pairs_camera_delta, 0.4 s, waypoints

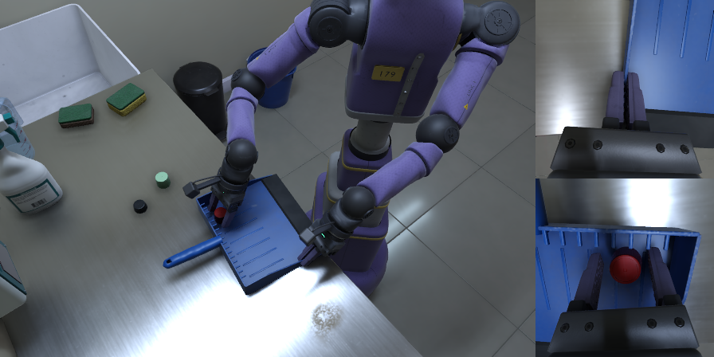R -112 83 950, -33 74 58, -62 -63 46, 45. L 81 173 887, -54 71 45, -50 -70 51, 3. Camera 843, 0 -59 -81

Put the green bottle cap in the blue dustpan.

R: position x=-3 y=-17 z=-19 | L: position x=+0 y=+0 z=+0 rotation rx=+0.1 ry=+0.0 rz=-0.1 grip=-3
